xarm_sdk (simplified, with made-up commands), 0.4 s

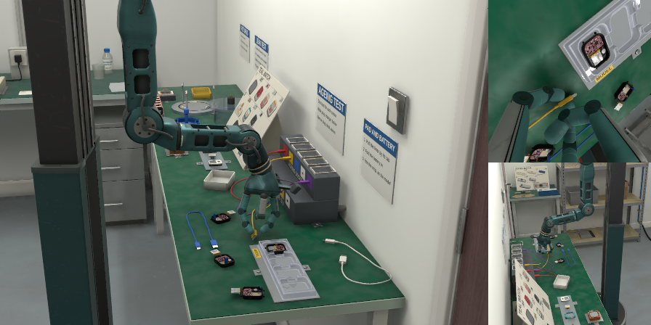R 347 25 26, -10 -32 -94, -80 -54 27, 22, tips 0 -18 147, -18 -11 98, -15 9 153. Base. Camera 294 -1477 775, 1 94 -35, 100 -1 1
arm.set_servo_cartesian([347.4, 25.5, 26.2, 163.9, -11.6, -52.6])
arm.set_gripper_position(124)
arm.move_thumb(0.0, -18.3, 147.1)
arm.move_index(-18.4, -10.6, 98.5)
arm.move_middle(-15.4, 8.9, 152.7)
base.move(0.0, 0.0, 0.0)

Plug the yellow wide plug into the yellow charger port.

arm.set_servo_cartesian([357.6, 25.2, 24.5, 163.9, -11.6, -52.6])
arm.set_gripper_position(123)
arm.move_thumb(0.0, -18.2, 147.1)
arm.move_index(-18.6, -10.8, 99.2)
arm.move_middle(-15.2, 8.9, 152.7)
